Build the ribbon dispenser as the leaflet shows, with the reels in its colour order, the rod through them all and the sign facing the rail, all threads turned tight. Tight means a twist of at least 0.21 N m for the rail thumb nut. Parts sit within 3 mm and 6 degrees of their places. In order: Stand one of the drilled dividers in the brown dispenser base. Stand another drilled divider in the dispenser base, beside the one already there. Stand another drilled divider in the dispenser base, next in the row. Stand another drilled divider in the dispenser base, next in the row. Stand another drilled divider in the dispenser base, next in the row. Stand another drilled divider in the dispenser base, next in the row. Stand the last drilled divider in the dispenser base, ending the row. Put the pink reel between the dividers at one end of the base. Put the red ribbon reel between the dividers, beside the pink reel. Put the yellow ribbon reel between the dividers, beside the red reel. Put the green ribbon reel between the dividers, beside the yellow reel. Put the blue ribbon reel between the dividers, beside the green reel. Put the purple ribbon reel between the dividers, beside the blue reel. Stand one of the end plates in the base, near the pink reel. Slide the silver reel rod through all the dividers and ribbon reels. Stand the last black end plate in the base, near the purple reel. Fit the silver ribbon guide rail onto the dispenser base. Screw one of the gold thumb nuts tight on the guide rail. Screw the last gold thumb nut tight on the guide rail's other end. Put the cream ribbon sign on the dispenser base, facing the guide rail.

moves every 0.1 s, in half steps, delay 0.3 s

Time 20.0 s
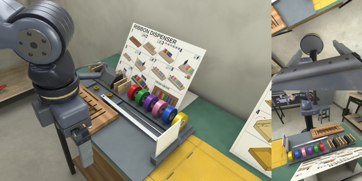C538 R465586315500600500563500423110e385502311

hold
B505500502
B517500507
B532500512
B545500517
B552500520
R501500502 B554501521
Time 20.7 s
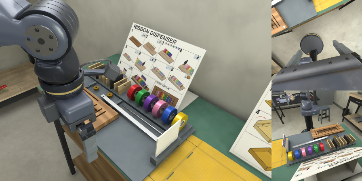C538 R470585321501600500565500424110e390502317

B548501519
B539500515
B524500509
hold
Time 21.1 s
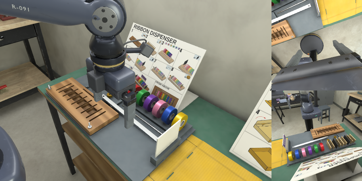C538 R486586344500600500569500428110e406502333

hold
hold
hold
R494494519
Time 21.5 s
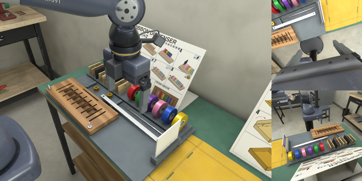C538 R490585349500600500570500429110e410502338

R484488542
R474498569
R467514591
R465522600
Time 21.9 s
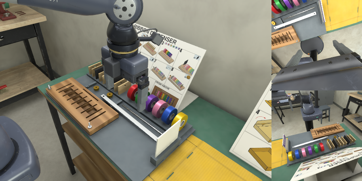C538 R488584354500600500570500429110e409501339

R465526602500500500460
R465528600500500500460
R465530600503500501460
R466532598503500501460
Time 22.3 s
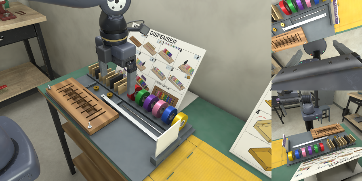C538 R481588375501600499570499429105e408502343

R466534598500500500460
R465534600502500499460
R465534600503500501460
R466536600503500501460
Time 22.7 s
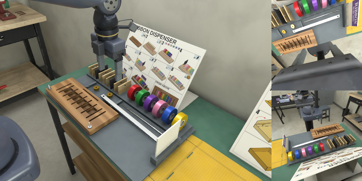C538 R473596396500600499570499429069e411503351

R466538598502500499465
R467538595
R468536597
R466538598
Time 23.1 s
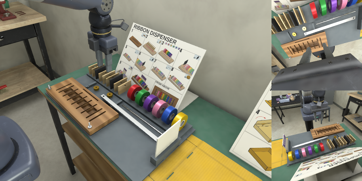C538 R465604418500600500570499429033e415507363

R467540595
R467542595
R467540595
R467540595
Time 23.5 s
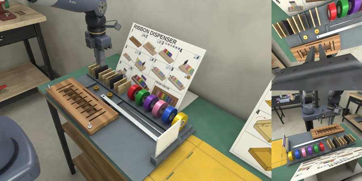C538 R457612440500600500570499429016e417514377

R468544593501500502500
R468546593
R470546592
R469548590
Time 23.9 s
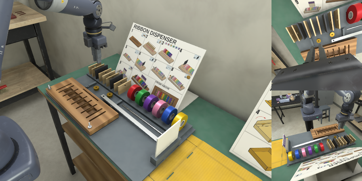C538 R450622461500600499570500429016e418526393

R471550583
R476546562
R485538540
R494526519
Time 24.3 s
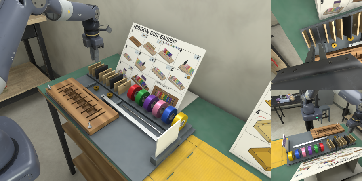C538 R442632481500600499570500429016e417542408

R500518504
R501510497
R501504497
hold
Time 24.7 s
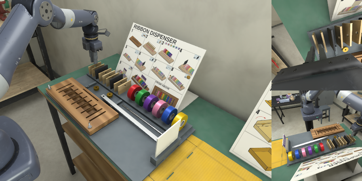C538 R440639487500600499570500429016e416550412

R499498498
hold
hold
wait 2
R500496496
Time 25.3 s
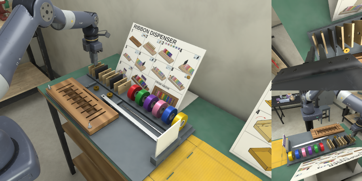C538 R440640487500600500570500429016e416550413

R500496494
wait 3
R501512497
R502526499501500497500
R502528499
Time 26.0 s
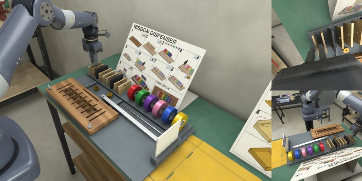C538 R440640487500600500570500429016e416550412

R499522498
R499514496
R499506496500500500500
hold
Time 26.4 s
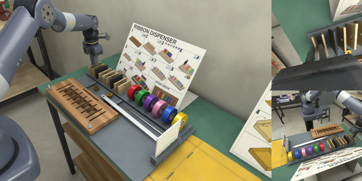C538 R441645487501600500570500429016e417553414

R501500497500500500484
hold
hold
hold
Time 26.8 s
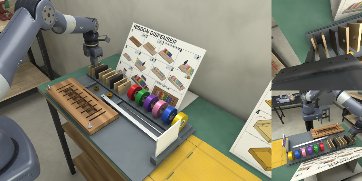C538 R440647487501600500570499429016e417553414

hold
hold
R501472497
R498446494
